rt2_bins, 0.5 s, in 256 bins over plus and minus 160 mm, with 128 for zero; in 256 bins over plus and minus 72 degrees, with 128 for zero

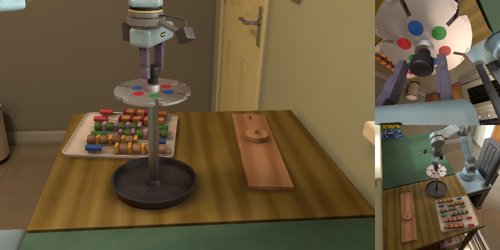R 482 150 274, 0 0 -100, -50 -87 0, 46. Base. Camera 473 -604 510, 11 90 -42, 99 -11 2

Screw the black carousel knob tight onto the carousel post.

0 131 130 128 128 128 141 255 128 128 128
